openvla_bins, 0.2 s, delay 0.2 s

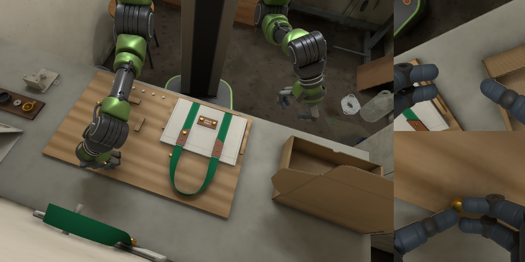R -301 114 784, -6 46 89, 98 -15 14, 1, tips 0 -10 129, 12 11 130, -12 6 130. L 317 -63 800, -7 45 89, 67 68 -30, 41, tips 0 30 130, 12 -28 131, -12 -28 131. Base. Camera 800, 7 -46 -89

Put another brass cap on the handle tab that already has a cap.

163 117 136 127 129 130 0 128 129 128 128 128 128 128 127 128 128 128 128 128 128 128 83 128 128 128 128 128 128 128 128 128 128 128 128
